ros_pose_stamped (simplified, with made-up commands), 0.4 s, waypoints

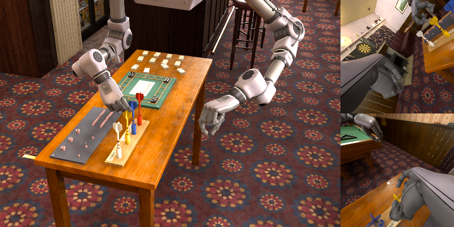R 272 -51 177, -42 30 -85, 76 64 -15, 21, tips 16 22 108, 23 72 109, 5 43 75, -11 40 66, -27 38 60. L 350 301 213, 43 -6 -90, -55 78 -31, 12, tips 15 -33 124, 22 -61 125, 5 -60 125, -11 -40 66, -27 -38 59. Base. Camera 1405 571 940, -79 -31 -52, -38 93 2
right_pose: {position: {x: 0.2722, y: -0.0510, z: 0.1770}, orientation: {x: -0.424, y: -0.865, z: -0.043, w: 0.266}}
right_gripper: {position: 0.0208}
right_thumb: {thumb_x: 0.0156, thumb_y: 0.0217, thumb_z: 0.1080}
right_index: {index_x: 0.0232, index_y: 0.0716, index_z: 0.1092}
right_middle: {middle_x: 0.0050, middle_y: 0.0434, middle_z: 0.0747}
right_ring: {ring_x: -0.0113, ring_y: 0.0403, ring_z: 0.0660}
right_little: {little_x: -0.0271, little_y: 0.0378, little_z: 0.0597}
left_pose: {position: {x: 0.3500, y: 0.3010, z: 0.2129}, orientation: {x: -0.317, y: 0.922, z: -0.101, w: 0.196}}
left_gripper: {position: 0.0123}
left_thumb: {thumb_x: 0.0149, thumb_y: -0.0334, thumb_z: 0.1241}
left_index: {index_x: 0.0217, index_y: -0.0608, index_z: 0.1255}
left_middle: {middle_x: 0.0050, middle_y: -0.0605, middle_z: 0.1252}
left_ring: {ring_x: -0.0113, ring_y: -0.0401, ring_z: 0.0658}
left_little: {little_x: -0.0271, little_y: -0.0376, little_z: 0.0592}
base: {forward: 0.0000, left: 0.0000, turn_left: 0.000}

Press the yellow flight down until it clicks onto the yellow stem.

right_pose: {position: {x: 0.2714, y: -0.0509, z: 0.1612}, orientation: {x: -0.424, y: -0.865, z: -0.043, w: 0.266}}
right_gripper: {position: 0.0206}
right_thumb: {thumb_x: 0.0157, thumb_y: 0.0221, thumb_z: 0.1078}
right_index: {index_x: 0.0231, index_y: 0.0718, index_z: 0.1093}
right_middle: {middle_x: 0.0050, middle_y: 0.0435, middle_z: 0.0732}
right_ring: {ring_x: -0.0113, ring_y: 0.0403, ring_z: 0.0659}
right_little: {little_x: -0.0270, little_y: 0.0378, little_z: 0.0597}
left_gripper: {position: 0.0124}
left_thumb: {thumb_x: 0.0150, thumb_y: -0.0332, thumb_z: 0.1241}
left_index: {index_x: 0.0213, index_y: -0.0600, index_z: 0.1255}
left_ring: {ring_x: -0.0115, ring_y: -0.0401, ring_z: 0.0659}
left_little: {little_x: -0.0274, little_y: -0.0380, little_z: 0.0595}
base: {forward: 0.0000, left: -0.0001, turn_left: 0.000}
